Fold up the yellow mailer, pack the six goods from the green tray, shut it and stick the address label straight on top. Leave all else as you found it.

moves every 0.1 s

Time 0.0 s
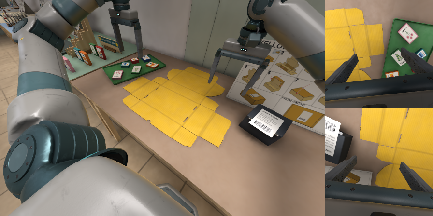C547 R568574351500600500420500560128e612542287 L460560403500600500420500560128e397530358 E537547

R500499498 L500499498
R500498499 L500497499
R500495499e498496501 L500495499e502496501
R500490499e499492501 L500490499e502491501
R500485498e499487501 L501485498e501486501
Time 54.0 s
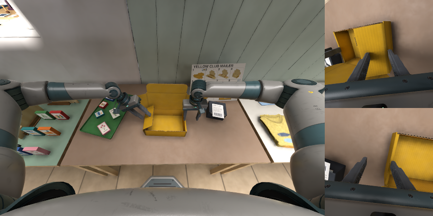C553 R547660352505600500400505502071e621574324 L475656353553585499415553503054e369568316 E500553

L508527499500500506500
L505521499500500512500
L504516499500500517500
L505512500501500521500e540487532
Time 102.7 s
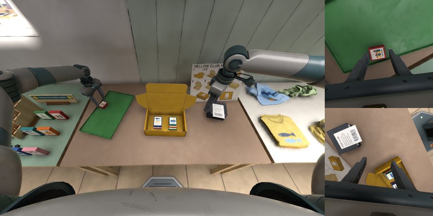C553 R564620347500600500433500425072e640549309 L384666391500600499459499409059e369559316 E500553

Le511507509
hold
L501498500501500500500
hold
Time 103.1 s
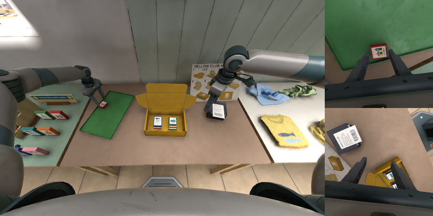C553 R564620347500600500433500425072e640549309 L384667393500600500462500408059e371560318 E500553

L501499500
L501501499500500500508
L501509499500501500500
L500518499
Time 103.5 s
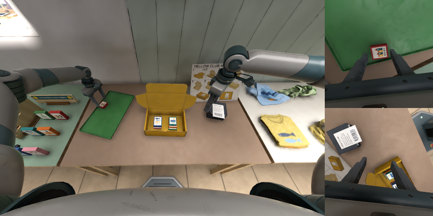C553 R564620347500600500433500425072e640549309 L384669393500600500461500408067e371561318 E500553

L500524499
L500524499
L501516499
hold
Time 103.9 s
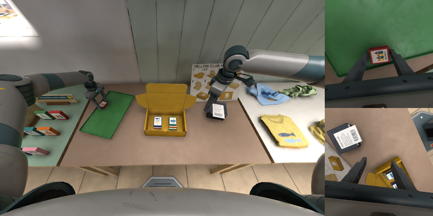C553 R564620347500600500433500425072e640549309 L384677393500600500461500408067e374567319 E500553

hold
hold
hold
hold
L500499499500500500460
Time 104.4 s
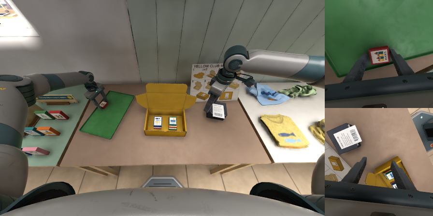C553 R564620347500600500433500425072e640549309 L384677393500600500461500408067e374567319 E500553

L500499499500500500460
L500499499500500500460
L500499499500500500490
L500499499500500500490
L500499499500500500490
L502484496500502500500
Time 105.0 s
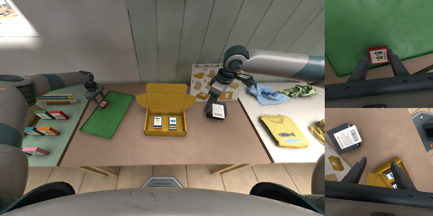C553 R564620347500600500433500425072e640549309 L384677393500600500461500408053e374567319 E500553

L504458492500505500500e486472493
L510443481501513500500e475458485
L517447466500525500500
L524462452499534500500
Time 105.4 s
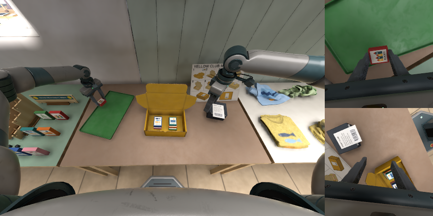C553 R564621347500600500433500425072e640549309 L387663388500600501449501414053e366556314 E500553

L527474446499540500500
L531480445499541500500
L536483446499541500500e483487482
L547486451499538500500e494489492
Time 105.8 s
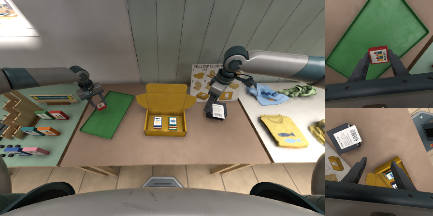C553 R564621347500600500433500425072e640549309 L397655371499600501416500446053e357550304 E500553

L562490458499534500500e506492507
L574494467498528500500e519496523
L582496476498522500500e531498535
L585498481499518500500e542500543
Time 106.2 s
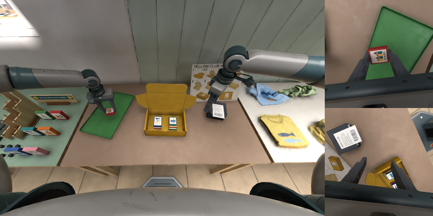C553 R564621347500600500433500425072e640549309 L419653360499600500402499478053e361548309 E500553

L586500483500516499500e547501544
L586500484500515499500
L586498486500514499500
L586499488500511499500e562507542
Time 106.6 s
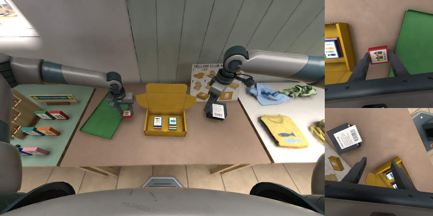C553 R564621347500600500433500425072e640549309 L448652355499600500400499496053e378548324 E500553

L586499492500507499500e569506540
L586500496500504500500e574507537
L586503499e575511532
L575515500e570518525
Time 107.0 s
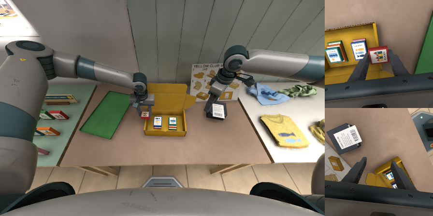C553 R564620347500600500433500425072e640549309 L477653353499600500400499503053e402549337 E500553

L556533500
L533544499
L514541499
L503528500
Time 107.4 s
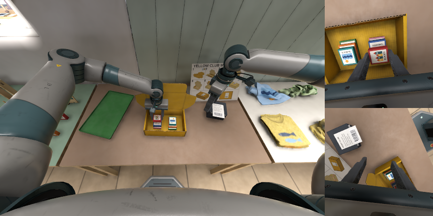C553 R564620347500600500433500425072e639548309 L492662353499600499400499503053e417559341 E500553

L499515499
hold
L499502499
hold
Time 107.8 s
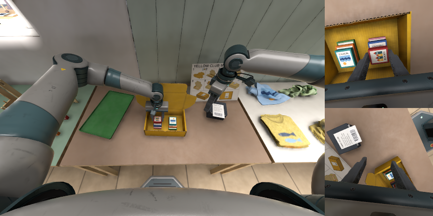C553 R564620347500600500434500425072e640549309 L492667354500600500400500503053e418561341 E500553

hold
L499502499500500499511
hold
hold
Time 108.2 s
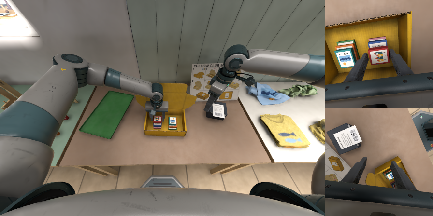C553 R564620347500600500433500425072e640549309 L492668353500600500400500503064e418562341 E500553

hold
L498494499
L498470499e496478501
L494444499500502500500
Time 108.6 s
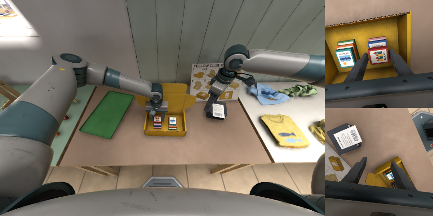C553 R564620347500600500433500425072e640549309 L492666353500600500400500503064e417560341 E500553

L480428498500510500500
L463428496500520501500
L445437495500529500500
L434445495499535500500e436461473
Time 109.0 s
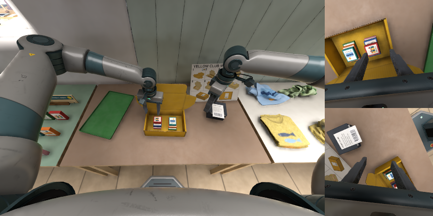C553 R564621347500600500433500425072e640549309 L482643353500600501402500521064e404544338 E500553

L428452495499539500500e434467467
L426454494499540501500e435471462
L427456494499540501500e438474458
L432459494499537501500
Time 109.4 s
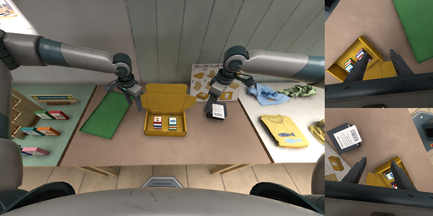C553 R564621347500600500433500425072e640549309 L459627351500600501422500562064e382533325 E500553

L452472495499526501500
L474485497
L491495498500505501500
hold
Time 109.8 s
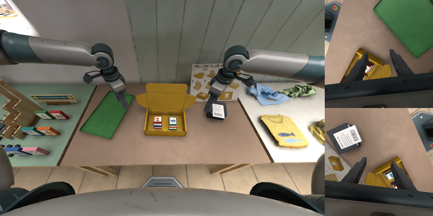C553 R564620347500600500433500425072e640549309 L447620351500600500437500578064e372530317 E500553

hold
hold
hold
hold
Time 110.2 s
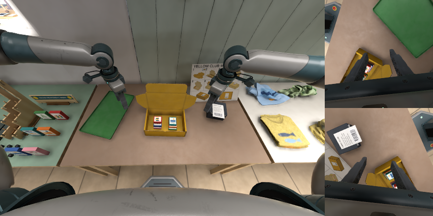C553 R564620347500600500433500425072e640549309 L447620351500600500438499578064e372530317 E500553

L498500499
hold
hold
hold
B499500500
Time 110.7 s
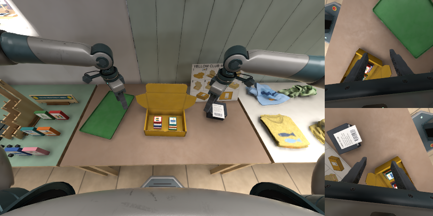C553 R564620347500600500433500425072e640549309 L446620351500600500438499578064e371530317 E500553

B490500497
B476500494
L500497495 B464501491
B461501490
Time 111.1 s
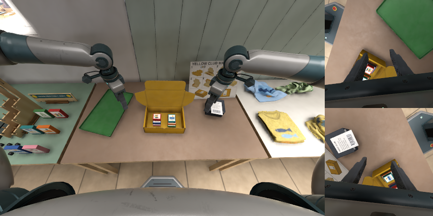C553 R564621345500600499433499425072e640548306 L446621349500600500438500578064e371530314 E500553

B468501492
B484500496
hold
hold
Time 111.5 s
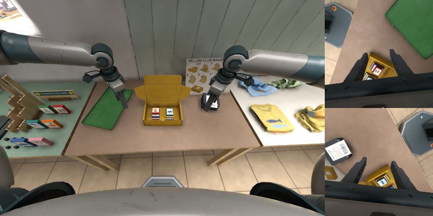C552 R564620349500600501433500425072e640549313 L446620352500600501438499578064e372531320 E500553

hold
hold
hold
hold
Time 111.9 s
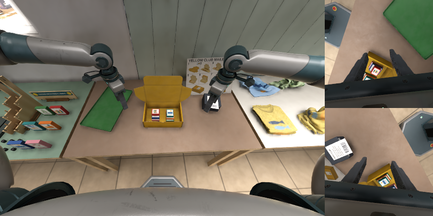C553 R564620346500600500433500425072e640549308 L446620350500600500438500578064e371530316 E500553

hold
hold
hold
hold
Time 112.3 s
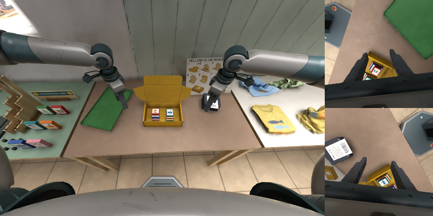C553 R564621347500600500433500425072e640549309 L446620351500600500438500578064e371530317 E500553

hold
hold
R492495518501490500460 L504495517500509500466
R484492539501480500460 L508492537501519500500
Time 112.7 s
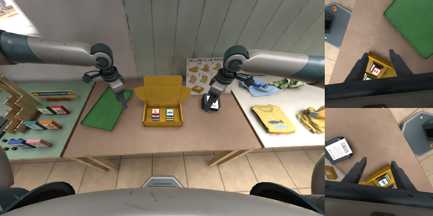C553 R564620347500600500434500425072e640549310 L446620351500600500438499579062e372530317 E500553

R477489555501473500472 L512489552501526500500
R476489560501471499500 L512488557501529500500
R475487559501470499500 L513487556501529500500e532498522
R475486558502469499500 L513486554502529500500
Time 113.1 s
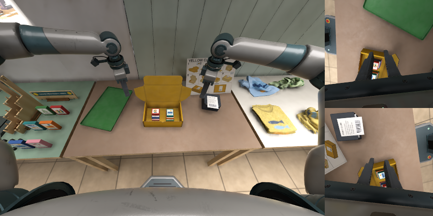C553 R556617367500600500463500407030e627548320 L450616370500600500468500595030e381530323 E500553

R475487557502470500500e456493531 L515490552502528500500e522500513
R474493554503471500500e455496529 L518497548502526500500
R473511541502479500500e460505524 L520515534502518501500
R473531525502487500500 L520533518
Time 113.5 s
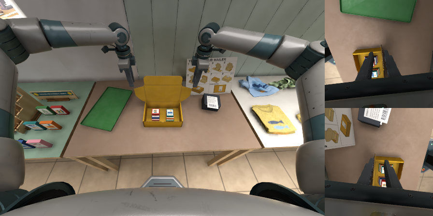C553 R547615385500600501495501400030e613546330 L456616386500600501497499600030e392532331 E500553

R481543510 L514542506
R490542502 L507540500501501500500
R497529498 L502526498
R499515498
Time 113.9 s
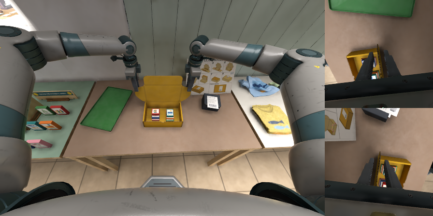C553 R542629388500600502500502400030e608554332 L459629388500600502500498600030e396539333 E500553

hold
L500500499
hold
R500499499
hold
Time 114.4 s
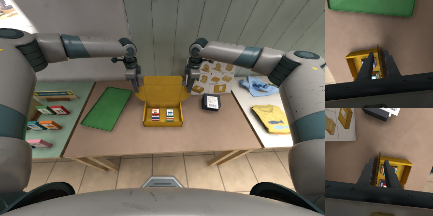C553 R542630388500600502500502400030e608555333 L459630388500600502500498600030e396540334 E500553

hold
R500498499 L501498499
hold
R500498499
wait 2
R500499499500500500470 L500500500500500500470
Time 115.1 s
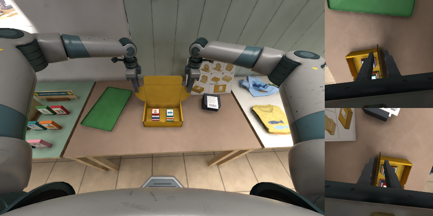C553 R542630388500600502500502400030e608555333 L460630388500600502500498600030e396540334 E500553

hold
R500500500
R499500498500503500500 L500500498500496500500
R498500492500520500500 L501500491500479499500e500499500
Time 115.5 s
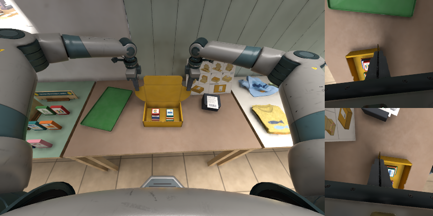C553 R542630388500600502499502400002e608555333 L460630388500600502499498600002e396540334 E500553

R496500484501540501500 L503500484500460499500e499495499
R492500479500556501500e501501499 L507500480500444499500e502493500
R487500478499564501500e498501501 L512500479499436499500
R483500480498566501500 L516500480499434499500
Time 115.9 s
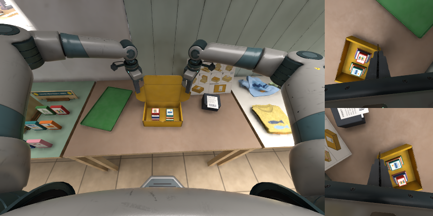C553 R540629382500600502439502420002e610554332 L462630382500600502439498579002e395538334 E500553

R480500482499565501500 L519500482500435499500
R478501484501563502500 L522501484501437498500e512496505
R476501486503561502500 L523501486503439497500e513494505
R477503487505557503500 L522503487505442497500
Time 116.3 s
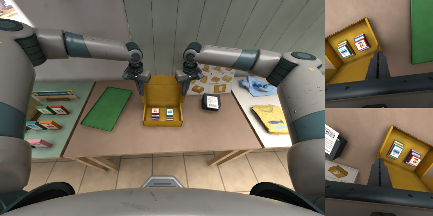C553 R533630377500600504402501482002e607556333 L469630377500600504402499518002e398535334 E500553

R481506484511546504500 L518506485511453496500
R486510480518533504500 L513510480518466496500
R492515474524519504500 L507515475524481496500
R496520471528508503500 L502520471528492498500
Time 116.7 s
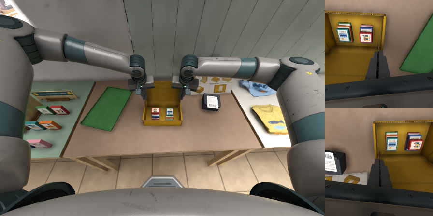C553 R528633371501596526402496519002e609559332 L473634371499596526402504481002e399534334 E500553

R500524471530500501500e512528489 L499524471530500500500
R502526472530496498500e506534491 L498526471530504502500
R503529475531494496500e499541492 L497529475531506504500
R504531477532492495500e495549490 L497531477531507505500
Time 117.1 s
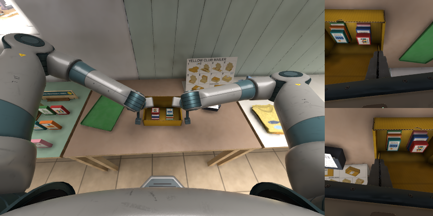C553 R529643363501580560401492511002e612570329 L472643363499580560401508489002e400545336 E500553

R504533480533493494500e489556489 L498532481532507505500e522580504
R503533482531495495500e485558487 L498533483531505505500e516593494
R502529486527497496500e484552488 L499528487528504504500e508590485
R500523490521497497500e486539490 L498522491521502504500e502573482
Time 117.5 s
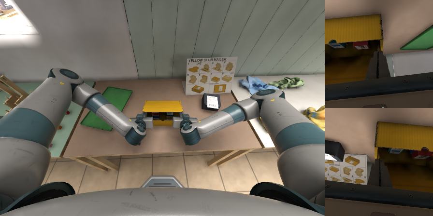C553 R530653358500555584400495503002e607588325 L472654358500555584400505497002e406573336 E500553

R500508495508498497500 L498507496508501503500e490538485
R500492500493499498500 L499492500493500502500
R500480504481499499500 L499479505482501501500
R500474507477499499500e514451512 L499473507477501501500
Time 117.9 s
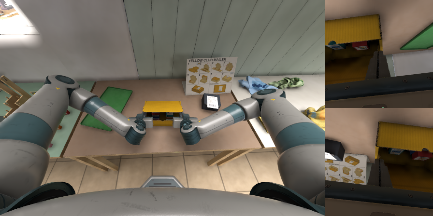C553 R530651359500561579400498502002e608588326 L471652359500561579400502498002e401578333 E500553

R500479505482498499500 L500478506482501501500
R500487503490499499500 L500486503
R500494500
hold
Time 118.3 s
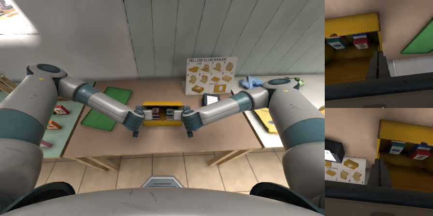C553 R530647360500571570400499501002e610577328 L471647360500571570400501498002e397566333 E500553

hold
hold
R500499500501499500518 L500498500501501501518
R500499499500499499500
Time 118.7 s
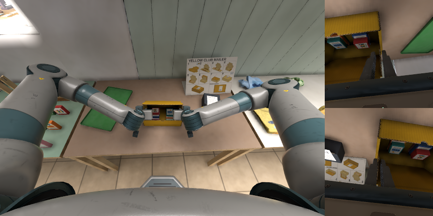C553 R530647360500571571400499501020e610577328 L471647360500571571400501499020e397566333 E500553

R501498498500499499500 L499498498
R501495495 L499495494
R500487487 L499487486
R501479479 L499480479500500501500e501491503
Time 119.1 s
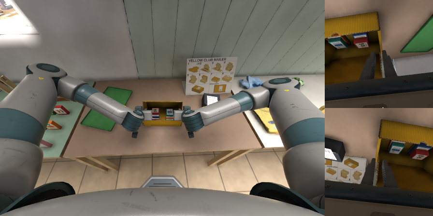C553 R531645357500571570400500500020e611577328 L471645357500571571400501499020e397566333 E500553

R507480480498500500500 L493481481497500501500e494485500
R516486487494500500500 L484487487494500501500e481481494
R530492494490500500500 L469492494490500500500e461473483
R541493498487500500500 L459493497488500500500e448467475
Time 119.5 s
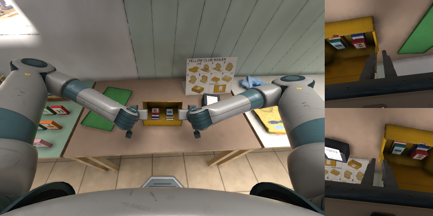C553 R537640353500576565400500500020e616572326 L465641353499576565400500500020e391560332 E500553

R546490498486500500500 L453490498486500500500e444463468
R544487498486500500500 L456488498486500500500
R530489498490500500500 L470489498490500500500
hold
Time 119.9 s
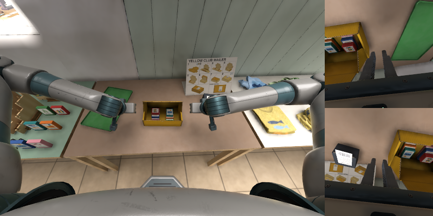C553 R550637354500584555400500500020e632561317 L452638354500584555400500500020e374549321 E500553

hold
L499499500499500500500
hold
L500499499
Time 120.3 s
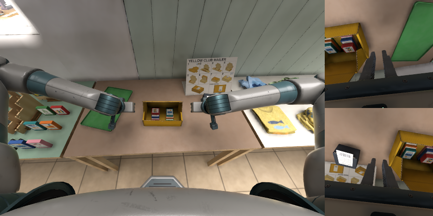C553 R551637353500585553400500500020e633560315 L451637353500585553400500500020e373548320 E500553

R500499498
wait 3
R500500499
hold
hold
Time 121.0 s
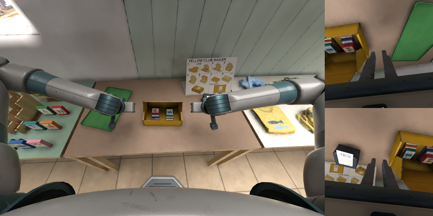C553 R551637353500585553400500500020e633560315 L451637353500585553400500500020e373548320 E500553

hold
R500484503500489493540 L498508519490502496540
R500470507500479487540e498464505 L497517539480504492540
R499459510500471482540 L496520555474504489540
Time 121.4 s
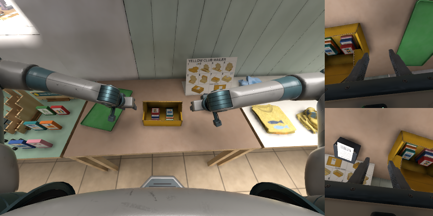C553 R551633355500585553401506490055e633556316 L450640359503589545400502502060e371546319 E500553

R499458510500470481540 L497518558473504488540e504504503
R499459510500471481540 L498515556474504488539e510522509
R500461509500473483517 L499514551476504488500e520531516
R499464508500475484500 L500513546478504489500
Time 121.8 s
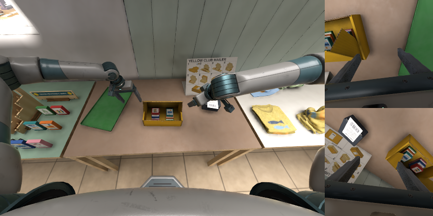C553 R551618358500585553416529454110e632540316 L449648380518598511402518503110e374550321 E500553

R499468507500478486500 L501512540480504490500
R499472506500480487500 L503511536483504491500
R499474506500482488500 L503510533484503492500
R491475505500483489500 L511510529486503493500
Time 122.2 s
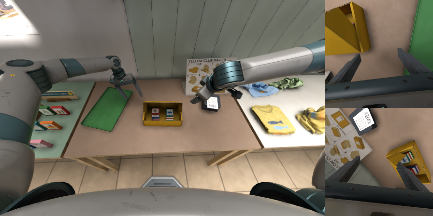C553 R550610361500585553435540436110e631530316 L450652393528595488404529502110e387560329 E500553

R478478505500485490500 L524511525487502494500
R465480504500487491500 L538511521489502496500
R452486504500491494500e451481529 L552511513493502497500
R441492502 L563510504497501499500e564515517
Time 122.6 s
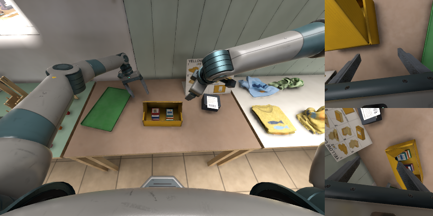C553 R540604363501585553448546428110e621522321 L460655399533591476406534501110e410569338 E500553

R433496500500498499500 L569509498e556510512
R429497498 L571508496e556507509
R429499498 L571512494
R431501499 L569518492
